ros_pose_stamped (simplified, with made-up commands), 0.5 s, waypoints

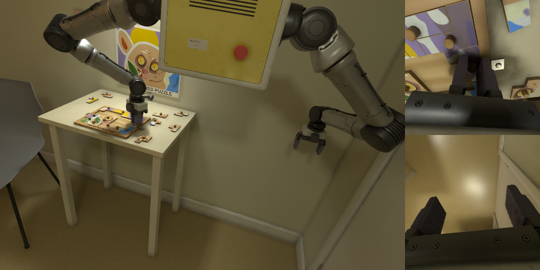R 325 -442 807, 0 0 -100, 0 -100 0, 94. L 252 366 789, 0 0 -100, -46 -89 0, 17. Base. Camera -719 -86 1340, 87 11 -49, 21 -97 14
right_pose: {position: {x: 0.3250, y: -0.4422, z: 0.8071}, orientation: {x: 1.000, y: 0.000, z: 0.000, w: 0.001}}
right_gripper: {position: 0.0940}
left_pose: {position: {x: 0.2522, y: 0.3660, z: 0.7891}, orientation: {x: 0.972, y: -0.235, z: -0.001, w: 0.001}}
left_gripper: {position: 0.0173}
base: {forward: 0.0000, left: 0.0000, turn_left: 0.000}

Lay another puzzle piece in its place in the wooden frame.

right_pose: {position: {x: 0.3251, y: -0.4419, z: 0.8072}, orientation: {x: 1.000, y: 0.000, z: 0.000, w: 0.001}}
left_pose: {position: {x: 0.2898, y: 0.3390, z: 0.8215}, orientation: {x: 0.973, y: -0.231, z: -0.001, w: 0.002}}
left_gripper: {position: 0.0223}
base: {forward: 0.0002, left: -0.0001, turn_left: -0.001}
